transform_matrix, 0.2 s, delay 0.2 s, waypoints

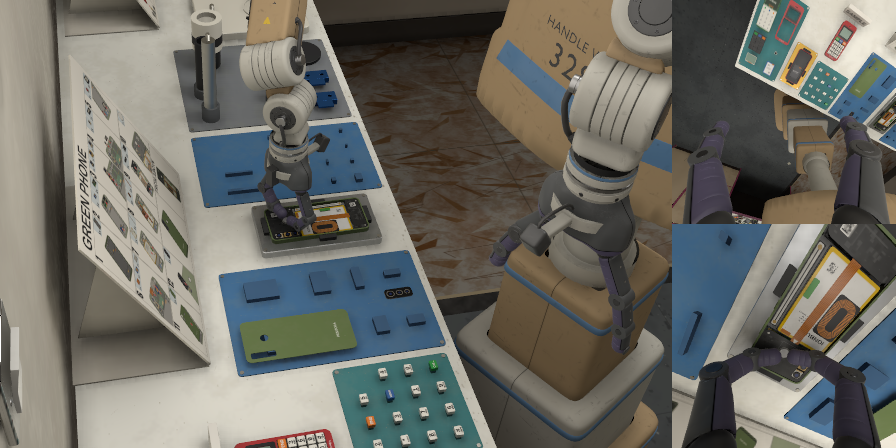R 237 -418 19, 0 1 -100, -2 100 1, 5, tips 0 -11 130, 0 11 131. L 386 136 416, 0 0 -100, 0 -100 0, 126, tips 0 75 146, 0 -74 147. Base. Camera 1002 404 1096, -53 -49 -69, -72 69 6
right matrix: -1.000 -0.020 0.004 0.237 -0.020 1.000 0.006 -0.418 -0.004 0.006 -1.000 0.019; gripper: 0.005; thumb: 0.000 -0.011 0.130; index: 0.000 0.011 0.131
left matrix: 1.000 0.000 -0.002 0.386 0.000 -1.000 0.002 0.136 -0.002 -0.002 -1.000 0.416; gripper: 0.126; thumb: 0.000 0.075 0.146; index: 0.000 -0.074 0.147
base: 0.000 0.000 0.000

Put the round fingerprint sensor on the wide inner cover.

right matrix: -1.000 -0.011 0.005 0.238 -0.011 1.000 0.005 -0.418 -0.005 0.005 -1.000 0.018; gripper: 0.013; thumb: 0.000 -0.014 0.130; index: 0.000 0.014 0.131
left matrix: 1.000 0.000 -0.001 0.386 0.000 -1.000 0.001 0.136 -0.001 -0.001 -1.000 0.417
base: 0.000 0.000 0.001
